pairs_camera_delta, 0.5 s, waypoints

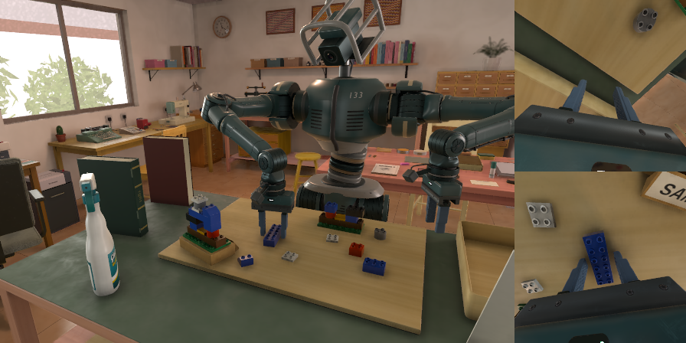R 45 171 939, 2 96 29, -95 -7 29, 49. L 455 131 854, 3 96 29, 9 -29 95, 50. Base. Camera 474, -3 -96 -29

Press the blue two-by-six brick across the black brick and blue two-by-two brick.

R: position x=+0 y=-2 z=+0 grip=-48 | base forward=+0 left=+0 turn_left=+0.0
